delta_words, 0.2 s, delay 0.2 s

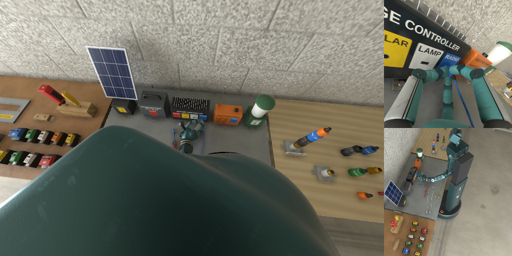R 55 736 403, 60 7 80, 80 -6 -60, 3, tips 0 -7 149, 10 6 150, -9 5 150. Base. Head 41 64. Camera 787, 0 90 44, 100 0 0

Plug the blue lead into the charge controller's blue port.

R right 2 down 1 away 11 tipaway 0 open 39t500527478i461477459m539477458 B500500500
